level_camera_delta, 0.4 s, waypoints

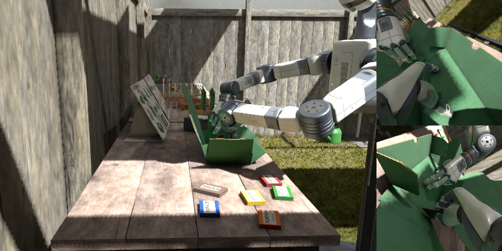R 128 360 1528, -39 92 2, -4 0 -100, 0, tips 13 39 124, 23 51 124, 5 51 124, -10 41 58, -22 41 53. L 172 413 1387, -1 100 4, -4 3 -100, 96, tips 15 14 122, 23 -106 124, 6 -108 125, -10 -40 66, -21 -39 60. Base. Camera 428, 0 21 98, 100 0 0

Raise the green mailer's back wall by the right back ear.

R514518500501500500500t508532484i498489495m500486493r499501499l500501498 L500490495496500498490t497490502i500501500m500522503r500499500l500501500 B500500500
